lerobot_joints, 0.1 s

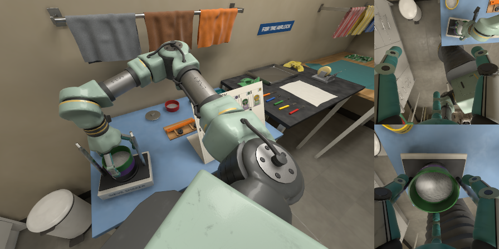R joints 103 34 -105 115 -112 97 26, 438 -140 955, -1 -3 -100, -92 -39 2, 117, tips 0 -70 147, 57 31 147, -57 31 147. L joints 146 -3 -133 33 -99 163 -133, 477 69 1380, 0 0 -100, 0 -100 0, 142, tips 0 82 147, 71 -41 147, -71 -41 147. Torso joints 351. Base. Head -54 44. Camera 75 -68 1390, 42 -58 -70, -81 -59 0
{"right_j1.pos": 103.4, "right_j2.pos": 33.8, "right_j3.pos": -104.5, "right_j4.pos": 114.5, "right_j5.pos": -111.9, "right_j6.pos": 96.9, "right_j7.pos": 26.1, "right_grip.pos": 82, "right_thumb_x.pos": 0.0, "right_thumb_y.pos": -69.6, "right_thumb_z.pos": 146.8, "right_index_x.pos": 56.7, "right_index_y.pos": 31.5, "right_index_z.pos": 147.5, "right_middle_x.pos": -56.8, "right_middle_y.pos": 31.3, "right_middle_z.pos": 146.8, "left_j1.pos": 145.7, "left_j2.pos": -3.1, "left_j3.pos": -133.0, "left_j4.pos": 32.7, "left_j5.pos": -98.9, "left_j6.pos": 162.8, "left_j7.pos": -133.4, "left_grip.pos": 100, "left_thumb_x.pos": 0.0, "left_thumb_y.pos": 82.0, "left_thumb_z.pos": 146.6, "left_index_x.pos": 71.1, "left_index_y.pos": -41.0, "left_index_z.pos": 146.5, "left_middle_x.pos": -71.1, "left_middle_y.pos": -41.0, "left_middle_z.pos": 146.5, "t1.pos": 351.2, "forward.pos": 0.0, "left.pos": 0.0, "turn_left.pos": 0.0, "pan.pos": -54.0, "tilt.pos": 44.0}

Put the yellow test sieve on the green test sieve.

{"right_j1.pos": 103.5, "right_j2.pos": 33.8, "right_j3.pos": -104.5, "right_j4.pos": 114.6, "right_j5.pos": -111.9, "right_j6.pos": 96.9, "right_j7.pos": 26.1, "right_grip.pos": 83, "right_thumb_x.pos": 0.0, "right_thumb_y.pos": -67.8, "right_thumb_z.pos": 146.8, "right_index_x.pos": 58.6, "right_index_y.pos": 33.4, "right_index_z.pos": 146.5, "right_middle_x.pos": -58.0, "right_middle_y.pos": 33.4, "right_middle_z.pos": 146.8, "left_j1.pos": 145.7, "left_j2.pos": -3.1, "left_j3.pos": -133.0, "left_j4.pos": 32.7, "left_j5.pos": -98.9, "left_j6.pos": 162.8, "left_j7.pos": -133.4, "left_grip.pos": 100, "left_thumb_x.pos": 0.0, "left_thumb_y.pos": 82.0, "left_thumb_z.pos": 146.6, "left_index_x.pos": 71.1, "left_index_y.pos": -41.0, "left_index_z.pos": 146.5, "left_middle_x.pos": -71.1, "left_middle_y.pos": -41.0, "left_middle_z.pos": 146.5, "t1.pos": 351.2, "forward.pos": 0.2, "left.pos": 0.0, "turn_left.pos": 0.0, "pan.pos": -53.8, "tilt.pos": 43.9}
